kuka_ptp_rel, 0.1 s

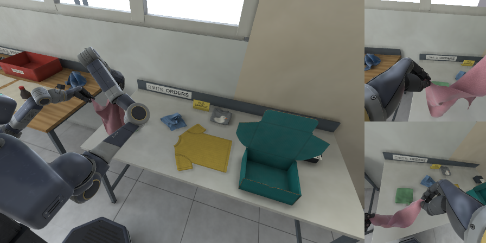R joints 7 106 -58 68 59 -111 86, 565 -15 400, 5 28 -96, 85 -51 -11, 0, tips 15 43 122, 21 55 124, 4 54 125, -12 51 122, -27 53 109. L joints 54 61 -58 115 44 -69 71, 554 155 292, 39 -59 -71, -91 -33 -23, 0, tips 15 -40 125, 22 -51 126, 4 -48 126, -12 -47 122, -28 -49 109. Torso joints 544. Base. Camera -116 -610 923, 71 23 -66, 33 -94 4

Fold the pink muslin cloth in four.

R: PTP_REL {A1 0.67, A2 -0.14, A3 -0.19, A4 0.45, A5 1.68, A6 0.28, A7 -0.70}
R: GRIP(0.1)
L: PTP_REL {A1 0.92, A2 1.48, A3 0.59, A4 -0.14, A5 2.22, A6 -0.68, A7 -2.28}
L: GRIP(0.4)
